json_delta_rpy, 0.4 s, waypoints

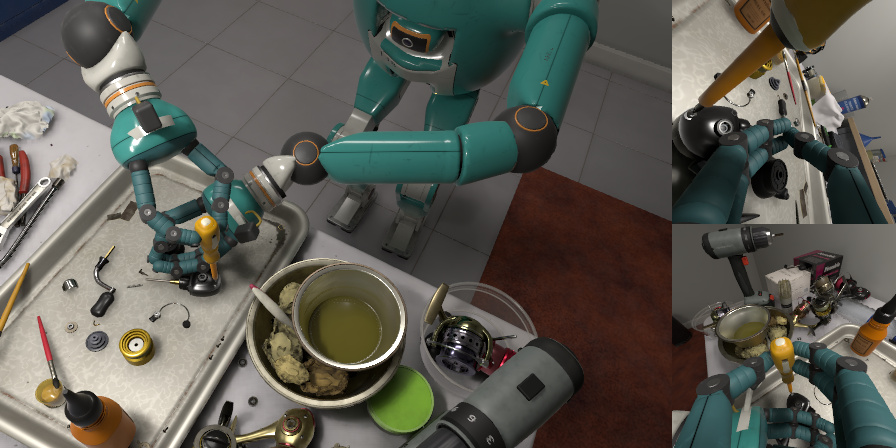R 786 -18 901, 36 78 -52, 88 -46 -8, 16, tips 0 -18 145, 12 15 145, -12 16 146. L 796 -94 782, 81 -46 -35, 1 -60 80, 0, tips 0 7 145, 12 -1 145, -12 -2 146. Camera 1026 223 1375, -55 -20 -81, -46 88 9

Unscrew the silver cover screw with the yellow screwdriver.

{"right": {"position": {"x": 0.6, "y": -2.0, "z": 0.9}, "rotation": {"roll": -0.1, "pitch": -0.2, "yaw": -17.7}, "grip": 0.01, "thumb": {"thumb_x": 0.0, "thumb_y": 22.7, "thumb_z": -10.8}, "index": {"index_x": 0.0, "index_y": -19.9, "index_z": -8.9}, "middle": {"middle_x": 0.0, "middle_y": -16.8, "middle_z": -6.8}}, "left": {"position": {"x": 0.9, "y": 0.1, "z": -4.8}, "rotation": {"roll": -0.6, "pitch": -0.1, "yaw": 0.1}, "thumb": {"thumb_x": 0.0, "thumb_y": -1.0, "thumb_z": -0.8}, "index": {"index_x": 0.0, "index_y": -2.0, "index_z": 0.3}, "middle": {"middle_x": 0.0, "middle_y": 0.5, "middle_z": -0.2}}}
